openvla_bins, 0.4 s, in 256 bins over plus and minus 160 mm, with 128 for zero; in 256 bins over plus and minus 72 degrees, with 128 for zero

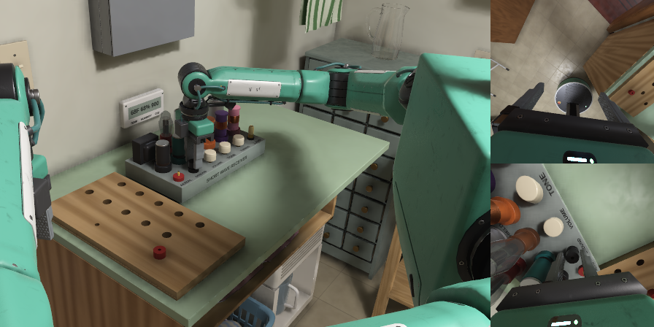R -129 -9 1218, -6 87 49, 56 43 -70, 33. L -275 117 592, -6 87 48, 14 -47 87, 110. Base. Camera 1572, 6 -87 -49

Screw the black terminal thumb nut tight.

127 129 128 132 64 92 76 128 128 128 128 128 128 255 128 128 128
